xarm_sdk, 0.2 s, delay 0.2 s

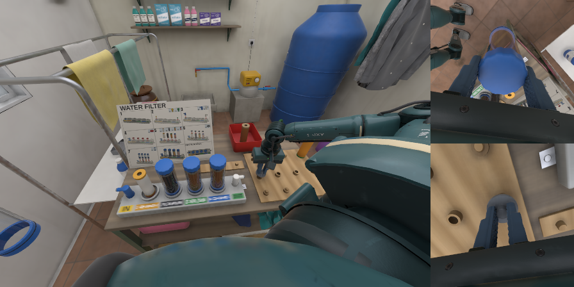R 300 -432 60, 1 1 -100, 57 82 1, 14. L 392 223 377, 0 0 -100, 100 6 0, 57. Base. Head -35 42. Camera 99 -48 565, 61 -42 -67, -57 -82 0
right.set_servo_cartesian([300.4, -431.9, 60.3, 179.3, -0.1, 145.1])
right.set_gripper_position(110)
left.set_servo_cartesian([392.5, 223.4, 377.5, -179.7, 0.0, 93.2])
left.set_gripper_position(442)
base.move(0.0, 0.0, 0.0)
head.move(-34.6, 42.0)

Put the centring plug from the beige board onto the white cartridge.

right.set_servo_cartesian([306.6, -419.0, 150.3, 179.3, -0.1, 145.2])
right.set_gripper_position(3)
left.set_servo_cartesian([391.8, 223.6, 378.1, -179.8, 0.0, 93.2])
left.set_gripper_position(367)
base.move(0.1, -0.1, 0.0)
